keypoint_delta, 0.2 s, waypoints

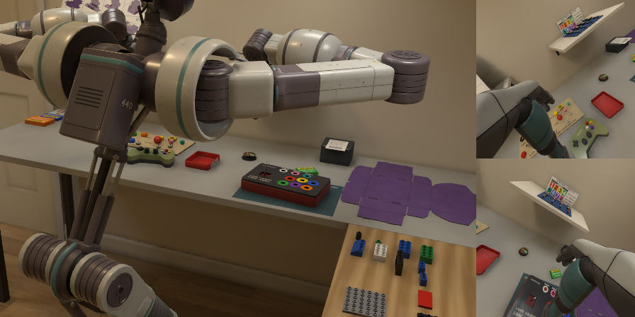R 112 448 1612, 0 100 0, 48 0 88, 119, tips 21 -14 152, 30 130 154, 6 130 155. L -327 428 1792, 0 100 0, -48 0 -88, 116, tips 22 14 152, 28 -130 154, 6 -115 153. Base. Camera 729, 2 36 93, 100 -5 0

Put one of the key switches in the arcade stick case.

R500500500t500500500 L500500500513499525487499475t500500500i493500499m502558448 B500500500
